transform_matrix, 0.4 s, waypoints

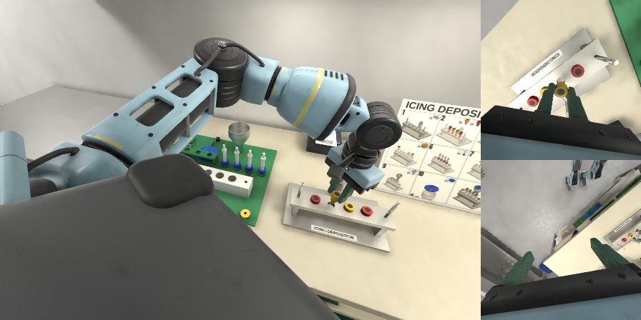R 349 -314 1305, 0 0 -100, 0 100 0, 110. L 512 127 1002, 0 0 -100, 32 95 0, 25. Base. Head 48 43. Camera 114 62 1410, 49 55 -68, 75 -67 0
right matrix: -1.000 0.001 0.000 0.349 0.001 1.000 0.004 -0.314 0.000 0.004 -1.000 1.305; gripper: 0.110
left matrix: -0.948 0.318 0.004 0.512 0.318 0.948 0.003 0.127 -0.003 0.004 -1.000 1.002; gripper: 0.025
base: 0.000 0.000 0.000
head: 0.842 0.744

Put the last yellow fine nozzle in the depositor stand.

right matrix: -1.000 0.001 0.000 0.349 0.001 1.000 0.004 -0.314 0.000 0.004 -1.000 1.304
left matrix: -0.948 0.318 0.005 0.512 0.318 0.948 0.003 0.126 -0.003 0.004 -1.000 0.984; gripper: 0.014
head: 0.841 0.745
